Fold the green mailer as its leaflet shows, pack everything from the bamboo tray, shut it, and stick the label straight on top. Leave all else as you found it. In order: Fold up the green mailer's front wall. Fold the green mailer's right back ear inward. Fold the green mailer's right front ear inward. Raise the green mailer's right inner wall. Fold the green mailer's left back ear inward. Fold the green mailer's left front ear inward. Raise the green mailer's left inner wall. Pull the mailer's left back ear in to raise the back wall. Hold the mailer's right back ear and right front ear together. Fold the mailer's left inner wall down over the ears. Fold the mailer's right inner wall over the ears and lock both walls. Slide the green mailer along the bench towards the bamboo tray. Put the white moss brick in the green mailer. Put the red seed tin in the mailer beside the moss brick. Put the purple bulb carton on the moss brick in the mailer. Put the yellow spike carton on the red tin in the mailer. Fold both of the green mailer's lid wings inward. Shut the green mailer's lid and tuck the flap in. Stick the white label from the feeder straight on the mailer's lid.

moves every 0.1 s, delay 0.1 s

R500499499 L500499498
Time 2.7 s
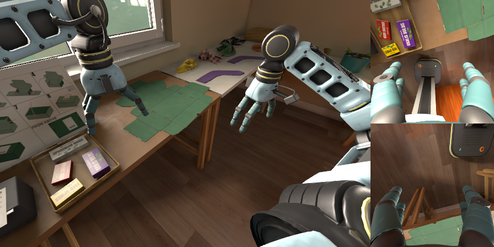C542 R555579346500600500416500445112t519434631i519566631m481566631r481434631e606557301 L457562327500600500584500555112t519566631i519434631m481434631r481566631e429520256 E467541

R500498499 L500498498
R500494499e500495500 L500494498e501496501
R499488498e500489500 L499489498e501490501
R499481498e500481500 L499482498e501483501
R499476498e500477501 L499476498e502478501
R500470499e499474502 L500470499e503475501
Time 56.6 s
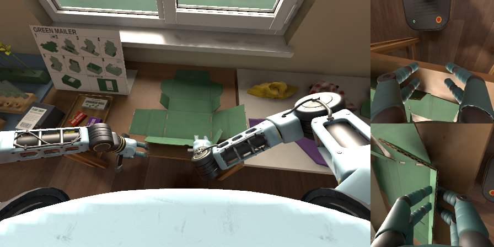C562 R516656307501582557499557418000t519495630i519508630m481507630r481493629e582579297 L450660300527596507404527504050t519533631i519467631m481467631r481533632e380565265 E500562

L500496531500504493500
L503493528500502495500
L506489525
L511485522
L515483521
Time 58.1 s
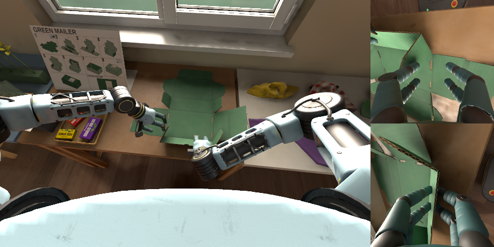C563 R516656307501582557499557418000t519495630i519508630m481506630r481492630e582579296 L471651326535594505406534508048t519533631i519469631m481467631r481533632e395567285 E500562

L501500496
L482496500
L465494507499500498500
L454495514498501496500i500498500
L447497520497501493500
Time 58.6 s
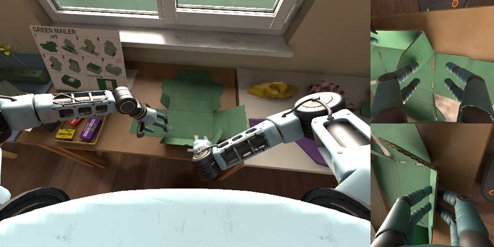C563 R516656307501582557499557418000t519495630i519508630m481506630r481493629e582579296 L467651327536593505407535508050t519533631i519467632m481467631r481533632e392566282 E500562

L443498523496502491500i500500499
L442499525496502491500i500501500
L443499525496502491500
L448499523497501491500i500501500
L455500519497501492500
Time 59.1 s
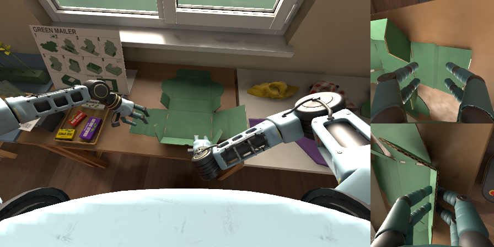C563 R516656307501582557499557418000t519495630i519508630m481506630r481493629e582579296 L445650336547589499412546508050t519533631i519466631m481467631r481533632e388567276 E500562

L469504514498501494500e507507507
L484509509498501496500e509505508
L495509505e508505507
hold
hold
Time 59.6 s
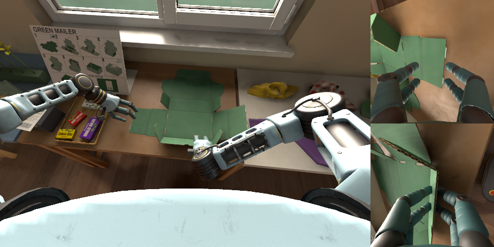C563 R516656307501582557499557418000t519495630i519508630m481506630r481493629e582579296 L435653341553584495416554507050t519533631i519467631m481467631r481533632e390569278 E500562

hold
hold
Rt499510495i501482491m501479487r501519489
hold
L501499500
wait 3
